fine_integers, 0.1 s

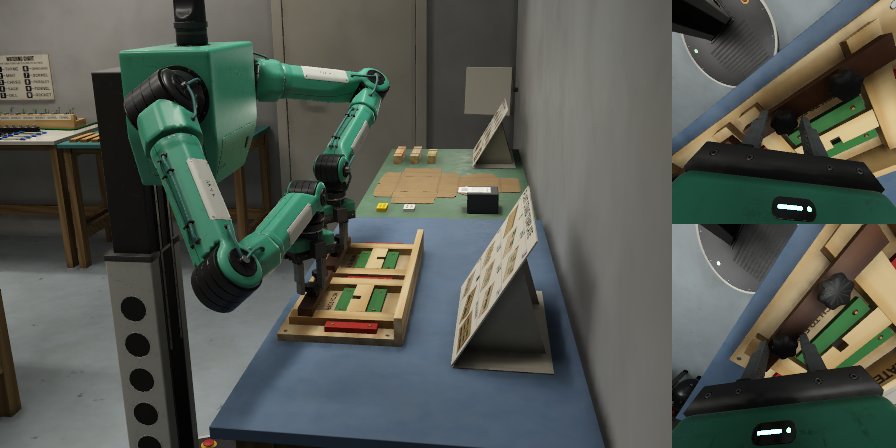R 330 -113 79, 0 0 -100, 67 74 0, 46. L 332 164 80, 0 0 -100, 72 69 0, 47. Base. Camera 679 -1617 681, -18 94 -29, 98 18 -3
32970,-11268,7871,11208,29290,-24,4619,33184,16439,7953,12302,28895,-55,4663,0,0,0

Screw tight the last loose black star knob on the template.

32937,-11425,7882,6760,30626,5,5148,33189,16376,7961,7625,30467,-54,4631,7,4,1
